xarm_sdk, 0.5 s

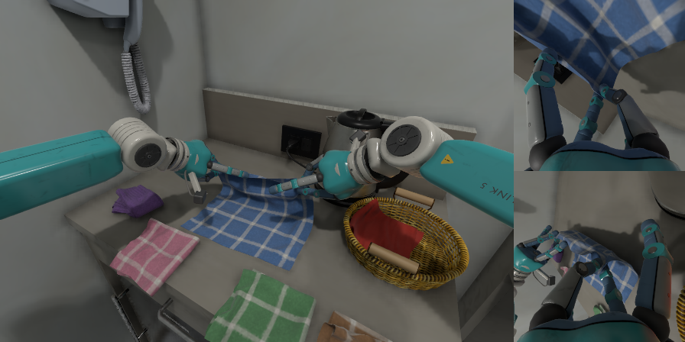R 571 57 227, 34 68 -65, -57 -40 -72, 0, tips 0 -2 124, 75 0 122, 0 6 127, -75 0 122. L 606 259 215, 77 -24 -59, -58 10 -80, 0, tips 0 8 126, 75 0 122, 0 0 125, -75 0 122. Base. Head 17 32. Camera 162 27 508, 81 25 -52, 30 -95 0
right.set_servo_cartesian([571.4, 57.4, 226.8, -132.1, 14.7, -39.4])
right.set_gripper_position(0)
right.move_thumb(0.0, -2.3, 123.8)
right.move_index(75.3, 0.0, 122.0)
right.move_middle(0.0, 5.5, 127.5)
right.move_ring(-75.1, 0.0, 121.7)
left.set_servo_cartesian([605.6, 259.3, 214.6, -126.2, -3.6, -104.9])
left.set_gripper_position(0)
left.move_thumb(0.0, 7.9, 126.4)
left.move_index(75.3, 0.0, 121.7)
left.move_middle(0.0, 0.0, 125.2)
left.move_ring(-75.1, 0.0, 122.2)
base.move(0.0, 0.0, 0.0)
head.move(17.3, 31.5)

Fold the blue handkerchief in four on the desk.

right.set_servo_cartesian([558.0, 59.9, 207.5, -130.1, 9.9, -38.4])
right.move_thumb(0.0, 15.5, 111.3)
right.move_index(75.2, 0.0, 121.8)
right.move_middle(0.0, -26.2, 106.4)
right.move_ring(-76.0, 0.0, 121.7)
left.set_servo_cartesian([581.7, 264.0, 201.0, -124.8, -3.3, -105.0])
left.move_thumb(0.0, -14.8, 112.5)
left.move_index(76.0, 0.0, 121.5)
left.move_middle(0.0, 25.4, 108.1)
left.move_ring(-75.0, 0.0, 122.2)
